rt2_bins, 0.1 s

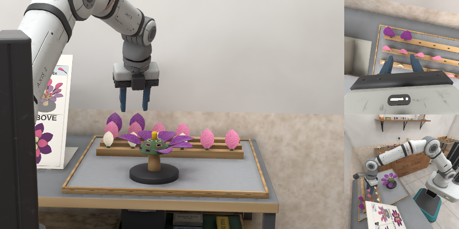R 655 -418 133, 37 -6 -93, -12 -99 1, 47. Camera -757 -1 464, 91 -34 -23, -34 -94 1

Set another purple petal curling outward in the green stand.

0 138 124 121 126 115 113 146
